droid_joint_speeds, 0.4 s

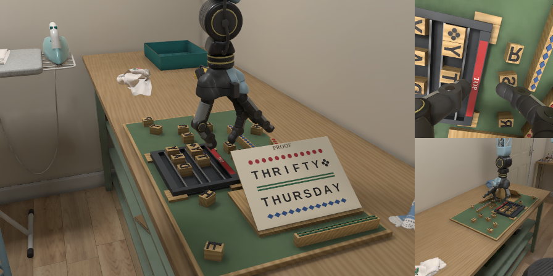R joints -29 69 3 115 19 -7 -19, 491 261 81, 4 2 -100, 87 49 5, 33, tips 0 -30 176, 30 120 161, 0 27 178, -30 118 163. Torso joints 843. Camera 452 -630 484, 0 91 -41, 100 0 1

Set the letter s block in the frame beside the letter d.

[-0.05, 0.07, -0.07, -0.25, -0.12, 0.22, -0.11, 0.78, 0.000, 0.000, 0.000, 0.000, 0.004, -0.006, 0.000, 0.000, 0.000, 0.000, 0.000, 0.000, 0.000]
